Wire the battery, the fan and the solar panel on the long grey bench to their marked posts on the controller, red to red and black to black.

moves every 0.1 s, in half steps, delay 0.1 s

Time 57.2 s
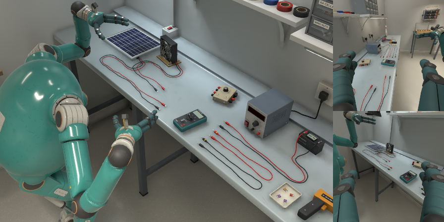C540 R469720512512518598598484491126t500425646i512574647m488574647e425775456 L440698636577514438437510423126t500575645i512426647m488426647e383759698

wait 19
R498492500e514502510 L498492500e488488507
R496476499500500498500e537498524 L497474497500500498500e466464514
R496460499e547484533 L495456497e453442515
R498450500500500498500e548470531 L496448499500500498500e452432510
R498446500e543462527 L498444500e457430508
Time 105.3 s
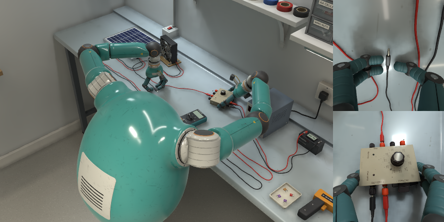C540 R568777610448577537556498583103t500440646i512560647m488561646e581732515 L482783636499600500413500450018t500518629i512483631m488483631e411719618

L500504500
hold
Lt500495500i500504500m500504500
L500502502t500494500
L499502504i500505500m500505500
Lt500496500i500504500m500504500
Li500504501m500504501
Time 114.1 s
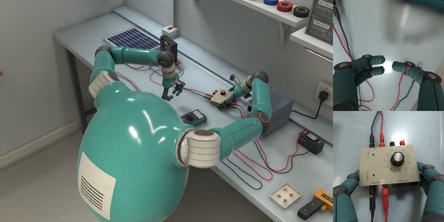C540 R568777610448577538556498583103t500440646i512560647m488561646e582733515 L503771606513598514431519430013t500515630i512486631m488485631e425723622

L426528483492512508500e429484478
L449526489494508507500
L470518495495506503500
L488508499498502501500
hold
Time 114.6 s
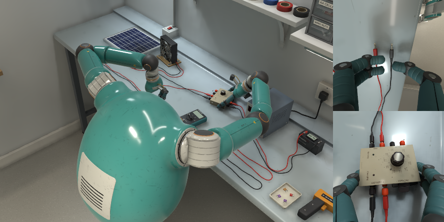C540 R568777610448577538556498583103t500440646i512560647m488561646e582733515 L485776602508599506424510436013t500515630i512486631m488485631e408718617

hold
hold
hold
L503510497500496500500t500503500i500497500m500498500
L503520495500492500500
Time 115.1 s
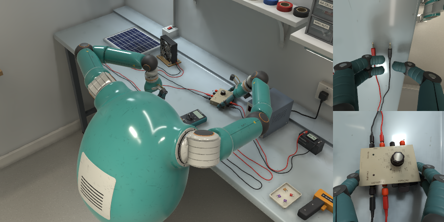C540 R568777610448577538556498583103t500440646i512560647m488561646e582733515 L484777602508599506424510436013t500515630i512486631m488485631e407717617

L501524494500492502500m500498500
L500526498
L500524498500498500500
L500520500
L500512500
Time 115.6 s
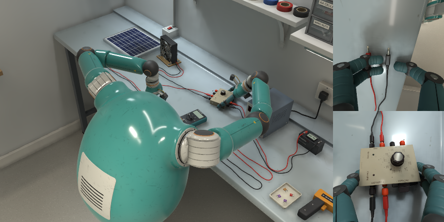C540 R568777610448577538556498583103t500440646i512560647m488561646e582733515 L484783600507600507427509432018t500518629i512483631m488483631e409722617

L501508502
hold
hold
L501504502t500496502i500505500m500505500
L501502502
Li500505500m500505500
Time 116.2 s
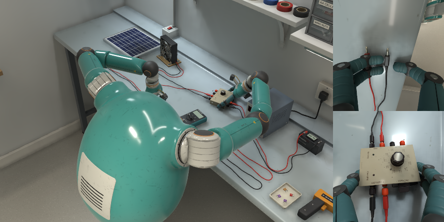C540 R568777610448577538556498583103t500440646i512560647m488561646e582733515 L484783600507600506427509432014t500516628i512485631m488485631e409723617

Lt500497501i500505500m500505500
Li500505500m500505500
Lt500498501i500505500m500505500
Lt500502501i500502500m500505500
L501502502t500501500m500501499
